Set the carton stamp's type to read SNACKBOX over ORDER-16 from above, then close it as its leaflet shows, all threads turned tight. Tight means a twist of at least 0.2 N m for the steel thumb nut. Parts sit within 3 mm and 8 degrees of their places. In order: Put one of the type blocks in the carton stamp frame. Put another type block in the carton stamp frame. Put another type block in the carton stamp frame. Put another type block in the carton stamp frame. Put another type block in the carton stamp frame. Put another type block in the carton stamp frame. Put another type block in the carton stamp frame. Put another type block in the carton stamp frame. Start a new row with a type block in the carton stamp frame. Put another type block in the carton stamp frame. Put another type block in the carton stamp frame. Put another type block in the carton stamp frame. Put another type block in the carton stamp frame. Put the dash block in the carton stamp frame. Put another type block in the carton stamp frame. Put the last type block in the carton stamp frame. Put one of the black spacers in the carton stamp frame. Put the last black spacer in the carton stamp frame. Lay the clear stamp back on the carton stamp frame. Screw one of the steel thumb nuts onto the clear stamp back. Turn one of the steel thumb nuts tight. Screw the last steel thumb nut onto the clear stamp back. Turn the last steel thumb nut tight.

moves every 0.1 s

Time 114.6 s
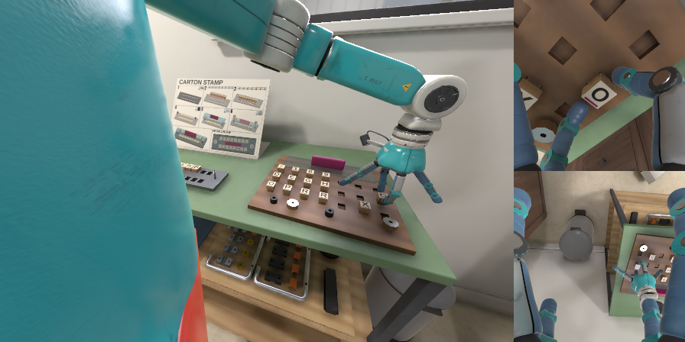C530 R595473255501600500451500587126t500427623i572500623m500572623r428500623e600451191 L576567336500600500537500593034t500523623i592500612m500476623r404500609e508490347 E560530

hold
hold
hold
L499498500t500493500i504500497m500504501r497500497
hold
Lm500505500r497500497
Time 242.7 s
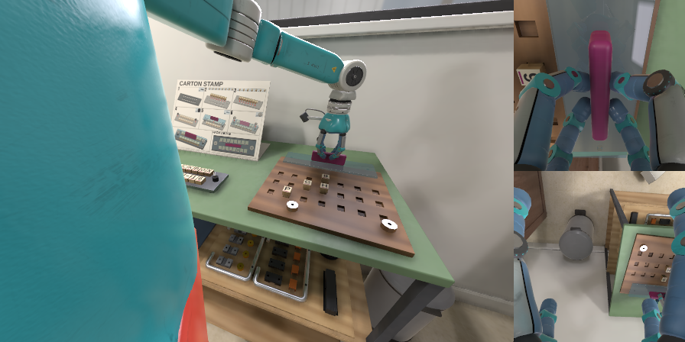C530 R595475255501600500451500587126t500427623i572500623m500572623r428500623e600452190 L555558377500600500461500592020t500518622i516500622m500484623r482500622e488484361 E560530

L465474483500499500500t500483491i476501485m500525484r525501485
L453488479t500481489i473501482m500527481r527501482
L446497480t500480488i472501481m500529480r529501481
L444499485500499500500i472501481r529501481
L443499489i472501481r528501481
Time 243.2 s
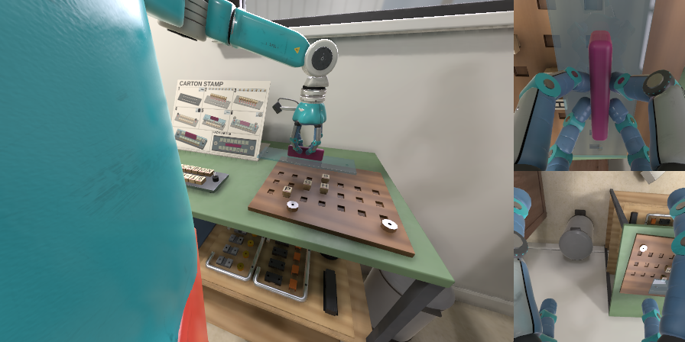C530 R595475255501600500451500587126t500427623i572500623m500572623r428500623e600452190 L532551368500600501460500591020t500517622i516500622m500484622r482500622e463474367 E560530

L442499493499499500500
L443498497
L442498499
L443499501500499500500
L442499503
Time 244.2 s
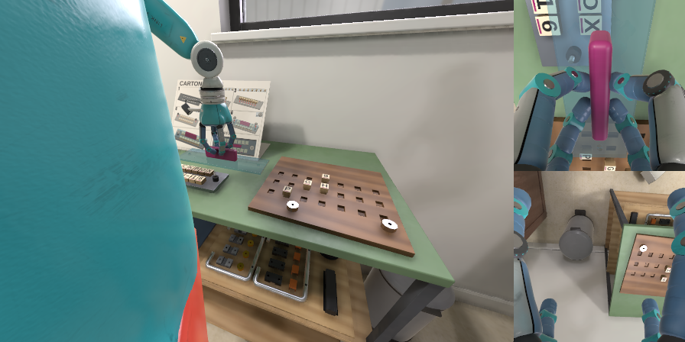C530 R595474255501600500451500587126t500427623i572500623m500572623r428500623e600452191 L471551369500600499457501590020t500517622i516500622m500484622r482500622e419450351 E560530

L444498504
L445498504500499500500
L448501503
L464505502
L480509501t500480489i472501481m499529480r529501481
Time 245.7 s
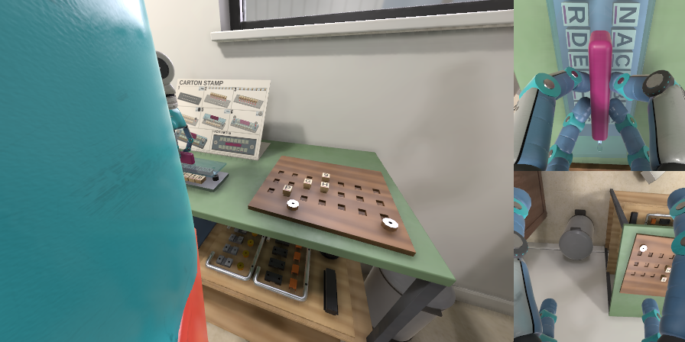C530 R595474255501600500451500587126t500427623i572500623m500572623r428500623e600451191 L442555371499600500455500589020t500517622i516500622m500484622r482500622e412442343 E560530

L499504499i472501481m499529480r529501481
L499504499i472501481m499529480r529501481
L500504500i472501481m499529480r529501481
L500504500i472501481m499529480r529501481
L500504500i472501481m499529480r529501481
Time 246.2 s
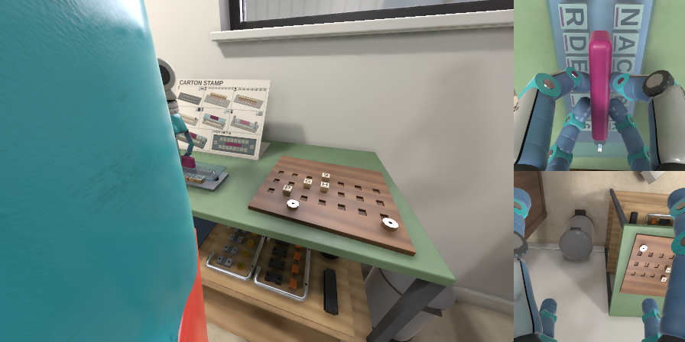C530 R595474255501600500451500587126t500427623i572500623m500572623r428500623e600451191 L442558371499600500455500589020t500517622i516500622m500484622r482500622e413444345 E560530

L499503499i472501481m499529480r529501480
L499501499i472501481m499529480r529501480
Li472501481m499529480r529501480
Li472501481m499529480r529501480
Li472501481m499529480r529501480
Li472501481m499529480r529501480
Li472501481m499529480r529501480
L499499500i472502481m499529480r529501480
Li472502481m499529480r529501480
L499499500i472502481m499529480r529502480
Li472502481m499529480r529502480
L499499500i472502481m499529480r529502480
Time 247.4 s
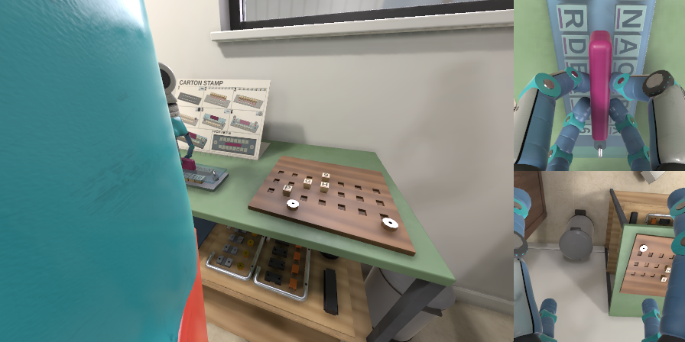C530 R595474255501600500451500587126t500427623i572500623m500572623r428500623e600451191 L442560371499600500455500589020t500517622i516500622m500484622r482500622e414445345 E560530

Lt500481489i473502482m499528481r528502481
Lt500491496i486501493m499515493r515501493
Lt500501500i500500501m500500501r500500501
L499498500t500502500i502500500m500498500r498500500
L499497500t500502500i503500500m500497500r497500500
L500493500t500503500i503500499m500497499r497500499
L500485500t500503499i503500499m500497499r497500499
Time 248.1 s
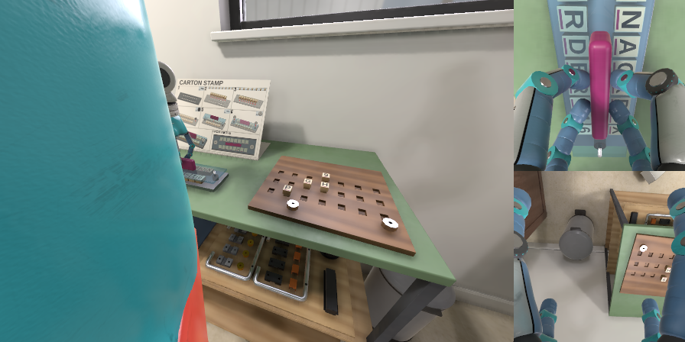C530 R595474255501600500451500587126t500427623i572500623m500572623r428500623e600451191 L442559371499600500455500589027t500521623i519500623m500480623r479500623e413444345 E560530

L509481494t500503499i503500499m500497499
L524482487t500501500i503500500m500497500
L538487481t500501501i503500501m500497501r499500501
L546494477t500501501i503500501m500497501r499500501
L549498475r499500501
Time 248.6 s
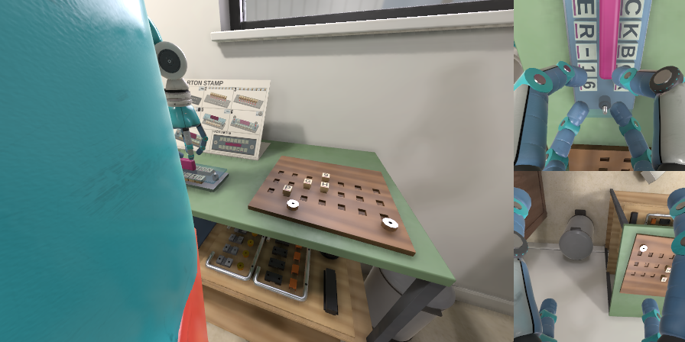C530 R595474255501600500451500587126t500427623i572500623m500572623r428500623e600451191 L456552364499600500455500589033t500524623i523500623m500477623r476500623e414443345 E560530

L550499475
L550499475t500501500r499500500
L550499475
L550498475
L550498475500500499500
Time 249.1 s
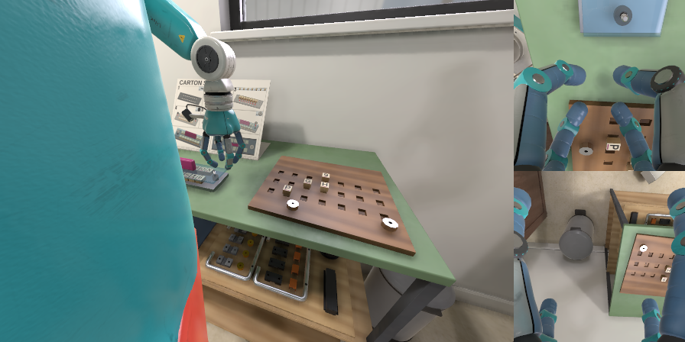C530 R595474255501600500451500587126t500427623i572500623m500572623r428500623e600451191 L483552351499600500455500589036t500525623i524500623m500476623r475500623e425456357 E560530

L550499474e540527523
L549499475
L550498476
L549499475
L544507477
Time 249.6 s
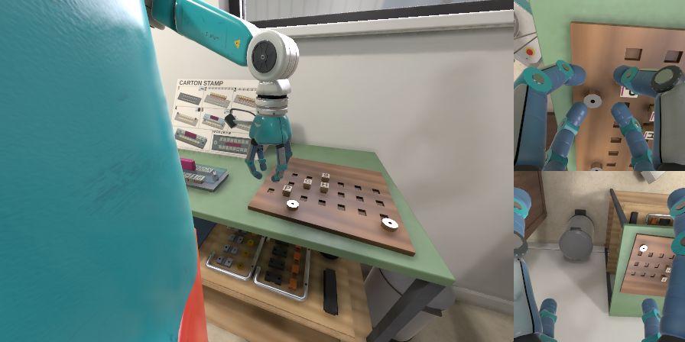C530 R595474255501600500451500587126t500427623i572500623m500572623r428500623e600451191 L510552337500600499455500589036t500525623i524500623m500476623r475500623e450471366 E560530

L537519481
L524525487e533524499
L511524494e518518498
L502516498501500499500e506510499
L499507499
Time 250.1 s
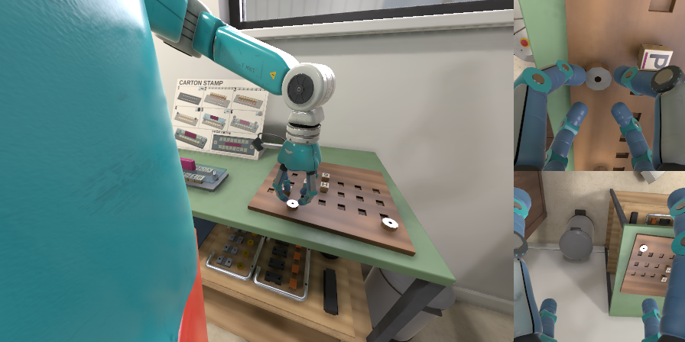C530 R595474255501600500451500587126t500427623i572500623m500572623r428500623e600451191 L521563332500600500455500589036t500525623i524500623m500476623r475500623e464482367 E560530

hold
hold
L499499499
L498504499
L497509498
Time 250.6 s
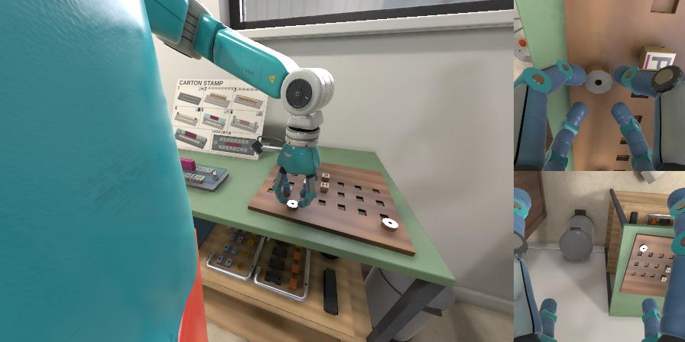C530 R595474255501600500451500587126t500427623i572500623m500572623r428500623e600451191 L521564332500600500455500589036t500525623i524500623m500476623r475500623e464483367 E560530

L497512499
L499511500
L499507500
hold
hold
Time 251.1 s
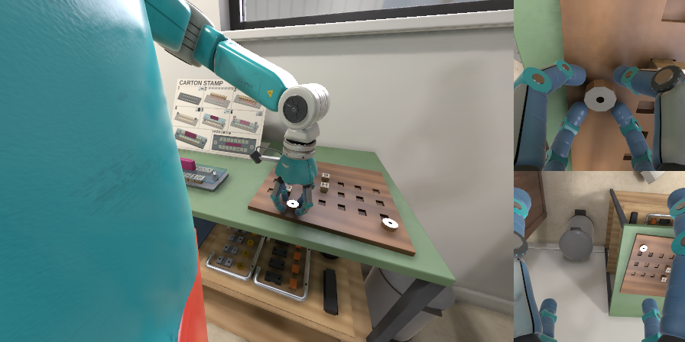C530 R595474255501600500451500587126t500427623i572500623m500572623r428500623e600451191 L521569331500600500455500589036t500525623i524500623m500476623r475500623e465486366 E560530

hold
Lt500496500i495500500m500505500r505500500
hold
Lt500496500m500505500
Lt500496500i495500500m500506500r505500500
Lt500496500i495500500m500506500r505500500
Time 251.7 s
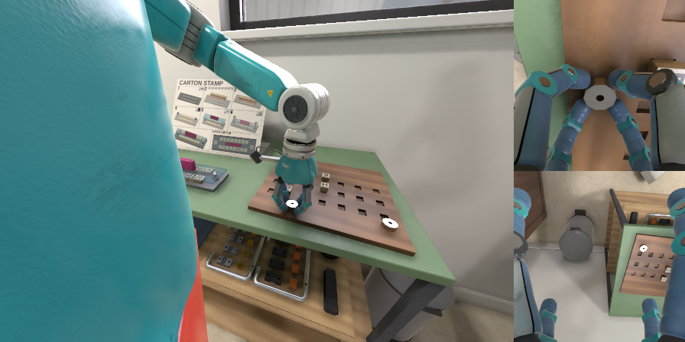C530 R595474255501600500451500587126t500427623i572500623m500572623r428500623e600451191 L521569331500600500455500589025t500519623i519500623m500481624r480500623e465486366 E560530

Lt500496500i495500500m500506499r505500500
Lt500499500i499500499m500503499r502500499
Lt500494497i490500495m500511494r511500495
Lt500488493i481500489m500520489r519500489
Lt500483491i476500486m500525485r524500486
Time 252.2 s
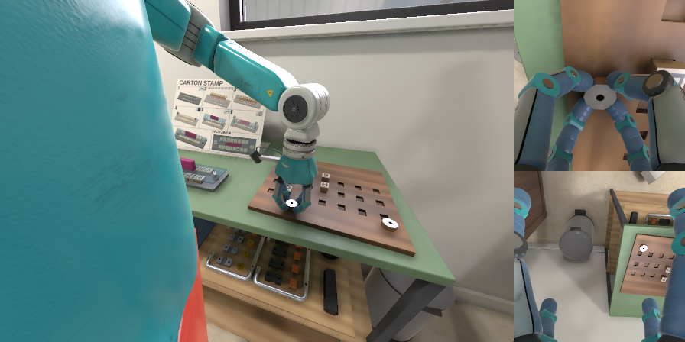C530 R595474255501600500451500587126t500427623i572500623m500572623r428500623e600451191 L521569331500600500455500589020t500517622i516500622m500484623r483500623e465486366 E560530

hold
Lt500485492
Lm500523486
Li478500487
hold
L500494499
L500485499
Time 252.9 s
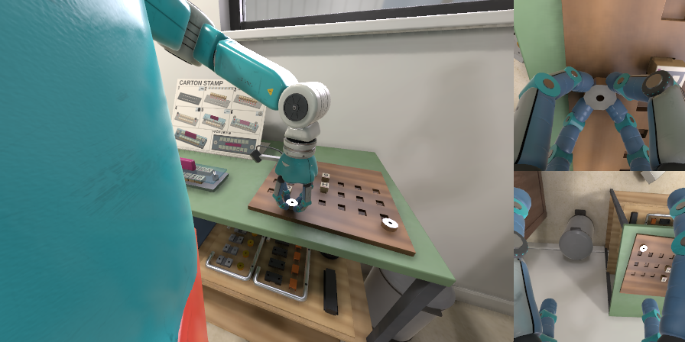C530 R595474255501600500451500587126t500427623i572500623m500572623r428500623e600451191 L521568331500600500455500589020t500517622i516500622m500484623r483500622e465485366 E560530

L497473501
L492461503
L482461508
L468472514
L457484519
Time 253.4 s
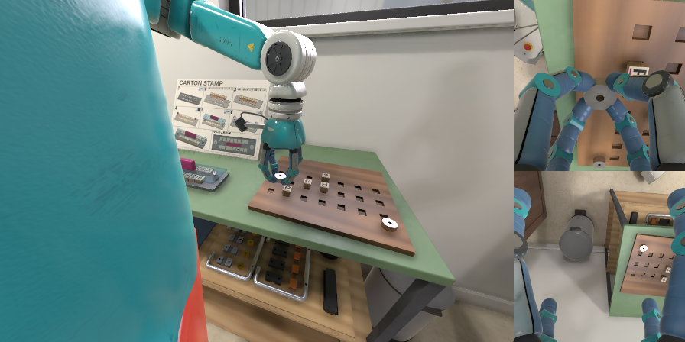C530 R595474255501600500451500587126t500427623i572500623m500572623r428500623e600451191 L511552336500600500455500589020t500517622i516500622m500484623r483500622e454474367 E560530

L451493521
L450498522
L450500522
L450499522
L450499522
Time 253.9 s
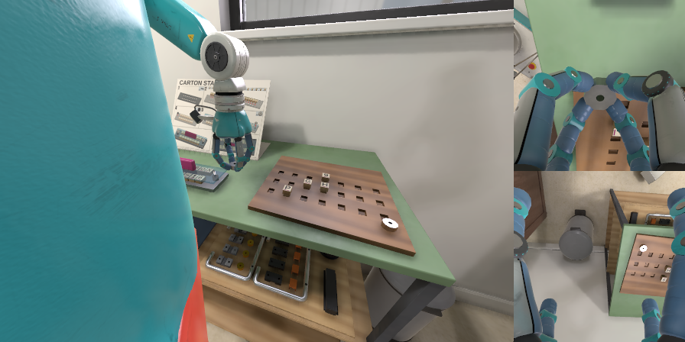C530 R595474255501600500451500587126t500427623i572500623m500572623r428500623e600451191 L485551348500600500455500589020t500517622i516500622m500484623r483500622e428458359 E560530

L451499522
L451499522
L450499522e476477474
L450499523
L451499522499500500500
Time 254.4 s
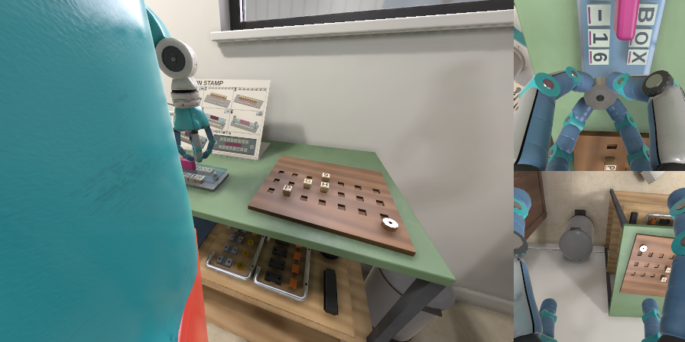C530 R595474255501600500451500587126t500427623i572500623m500572623r428500623e600451191 L459551360500600500455500589020t500517622i516500622m500484623r483500622e414445345 E560530

L449499522
L450499522
L451499522
L451499522
L450499523
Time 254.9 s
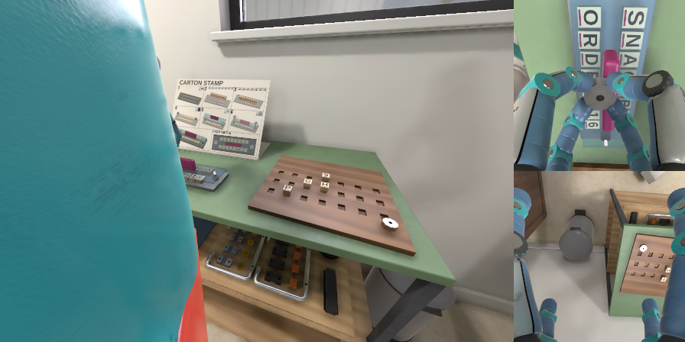C530 R595474255501600500451500587126t500427623i572500623m500572623r428500623e600451191 L434551371500600499455501589020t500517622i516500622m500484623r483500622e409439338 E560530

L453503522e492507497
L457508520
L467514514
L483517507
L495514503
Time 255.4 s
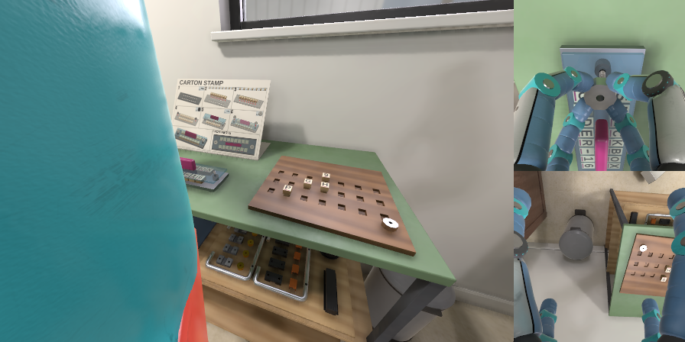C530 R595474255501600500451500587126t500427623i572500623m500572623r428500623e600451191 L415557380500600499455501589020t500517622i516500622m500484623r483500622e408444340 E560530

hold
L500501499
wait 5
L500499500
hold
hold
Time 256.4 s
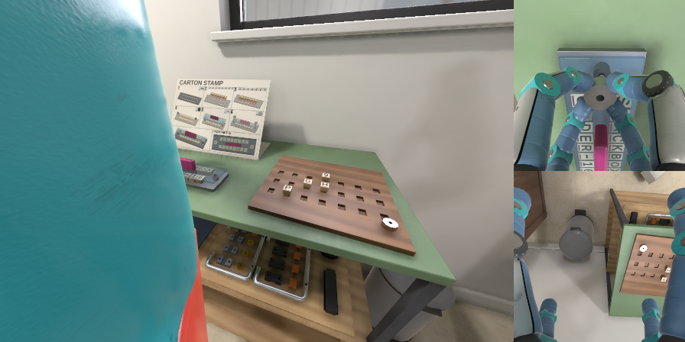C530 R595474255501600500451500587126t500427623i572500623m500572623r428500623e600451191 L415559380500600500455500589020t500517622i516500622m500484623r483500622e409445341 E560530

hold
L500499500
L500501500
L500503501
L500503501
L500503500
L499504499
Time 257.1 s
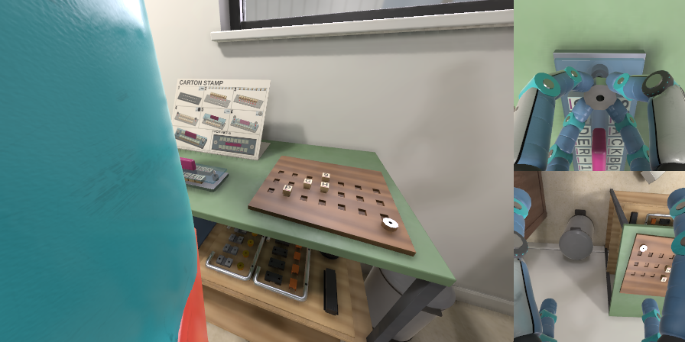C530 R595474255501600500451500587126t500427623i572500623m500572623r428500623e600451191 L416561380500600500455500589020t500517622i516500622m500484623r483500622e409446343 E560530

L499504499
L500503500
L500502500
L500499499
hold
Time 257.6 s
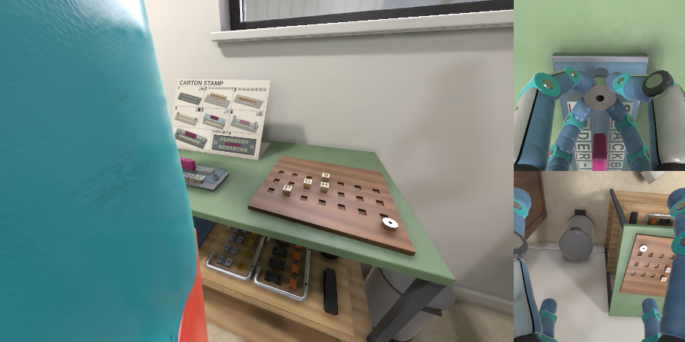C530 R595474255501600500451500587126t500427623i572500623m500572623r428500623e600451191 L415562380500600500455500589020t500517622i516500622m500484623r483500622e410447344 E560530

L500499500
Lt500484491i478501488m500522487r522501487
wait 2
L500499500500501500500t500483490i476501486m500524485r524501485
L500499500500516499500t500480488i472501482m500528482r528501482
L500499500500535499500i472501481m500529481r529501481
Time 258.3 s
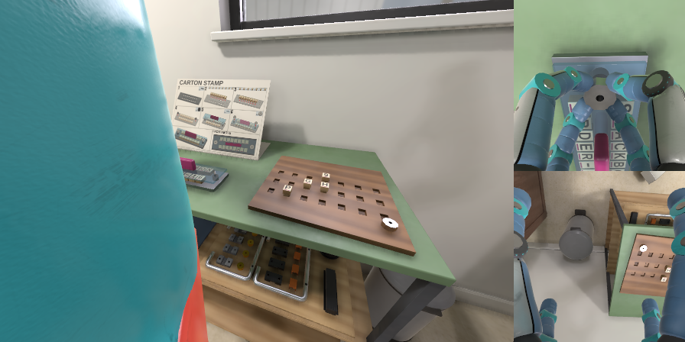C530 R595474255501600500451500587126t500427623i572500623m500572623r428500623e600451191 L415562380500600500463500593019t500517622i516500622m500484623r483500622e410447344 E560530

L500499500501546500500t500480487i472501481r529501481
L500499500501549500500i472501481r528501481
L500499500500548500500
L500499500500549500500
L500500499500549499500
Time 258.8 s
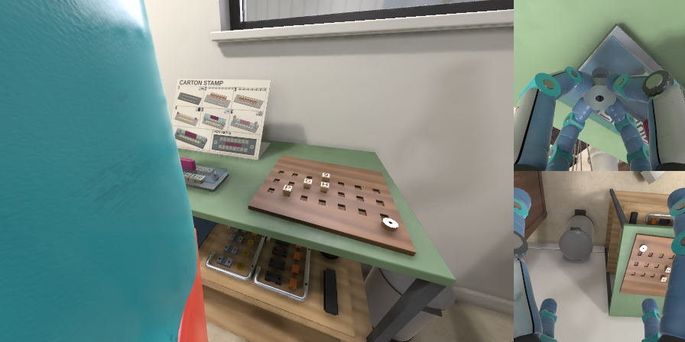C530 R595474255501600500451500587126t500427623i572500623m500572623r428500623e600451191 L415562381500600500548500588019t500516622i516500622m500484623r483500622e409448343 E560530

L500500499500549499500
L500499499500549500500
L500499499501549500500
L500500499500548499500
L500500499500548499500
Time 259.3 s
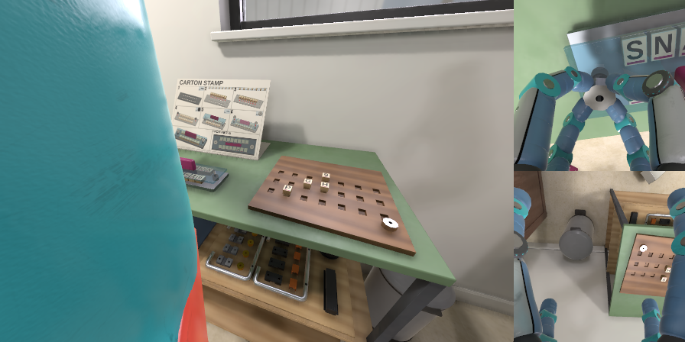C530 R595474255501600500451500587126t500427623i572500623m500572623r428500623e600451191 L415563380500600500597500526019t500516622i516500622m500484623r484500622e407449342 E560530

L500499499500548500500
L500499499500549500500
L500500499500549500500
L500500499500549499500
L500499499500549499500
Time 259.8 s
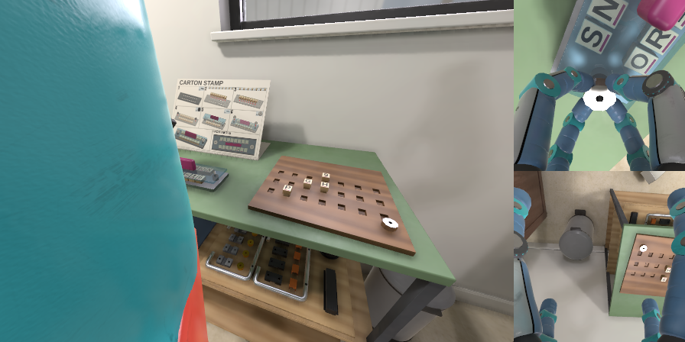C530 R595474255501600500451500587126t500427623i572500623m500572623r428500623e600451191 L415563381500600500575500433019t500516622i516500622m500484623r484500622e405450340 E560530

L500499499500548500500
L500499499500549500500
L500499499500548500500
L499500499500547499500
L499500499500533499500
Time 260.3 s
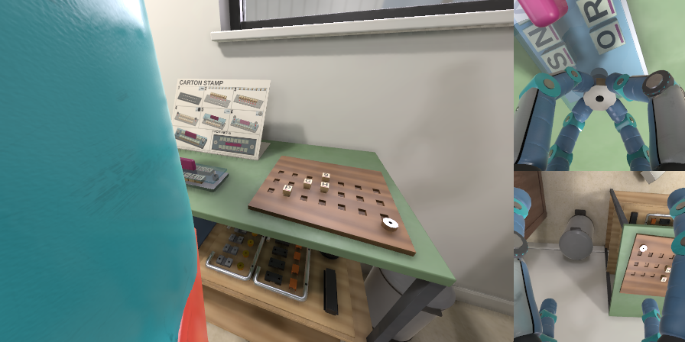C530 R595474255501600500451500587126t500427623i572500623m500572623r428500623e600451191 L416563380500600500496500400019t500516622i516500622m500484623r483500622e403451339 E560530

L499499499500514500500
hold
hold
L499500499500498500500t500483491i475501485m500526484r525501485
L499500500500497500500t500493497i489500495m500512495r511500495
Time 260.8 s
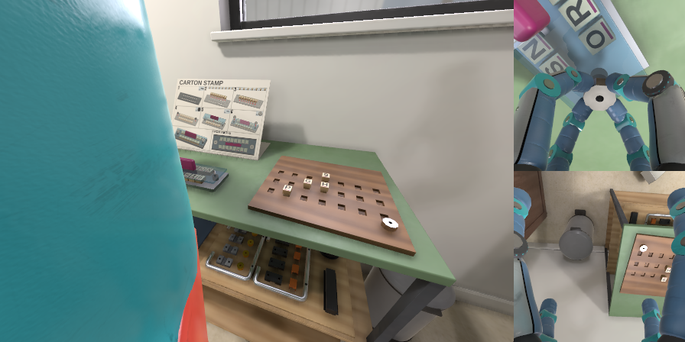C530 R595474255501600500451500587126t500427623i572500623m500572623r428500623e600451191 L416563380500600500484500401019t500516622i516500622m500484623r483500622e403451339 E560530

L499500499500495500500t500501500i501500500m500499500r499500500
L499500499500491500500t500502500i502500500m500498500r498500500e499502500
L499500499499474500500t500503500i503500500m500497500r497500500
L499500500499456500500t500504500i503500500m500497500r497500500e515491512
L500500500500448500500t500502500i503500500r497500500e520488515
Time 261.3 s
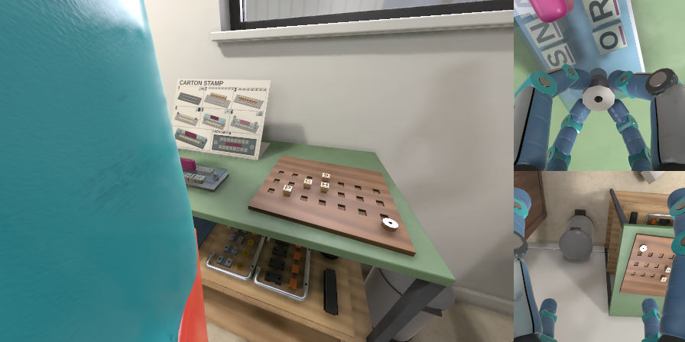C530 R595474255501600500451500587126t500427623i572500623m500572623r428500623e600451191 L415563380500600500522499402026t500520622i520500623m500480623r480500622e406450341 E560530

L501500499500446500500
L500499500500447500500
L499499500499447500500t500501500i503500500m500497500r498500500
L499499500499446500500t500502500
L500499500500446500500t500503501r498500501
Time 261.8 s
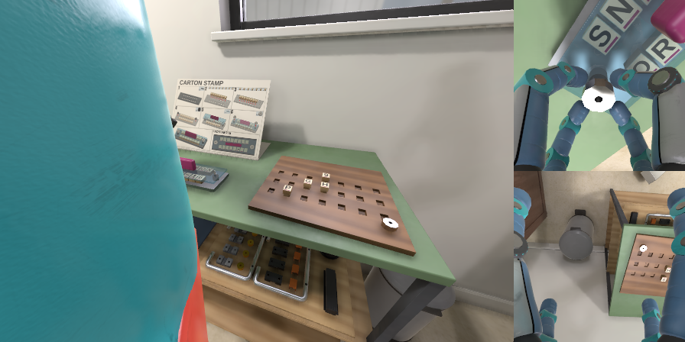C530 R595474255501600500451500587126t500427623i572500623m500572623r428500623e600451191 L415563380500600499594499465031t500522622i523500623m500477623r477500623e410447344 E560530

L500499500500447501500m500498500
L500499499500446501500
L500499499500447500500
L500498500500446500500t500501500
L499498500499447500500
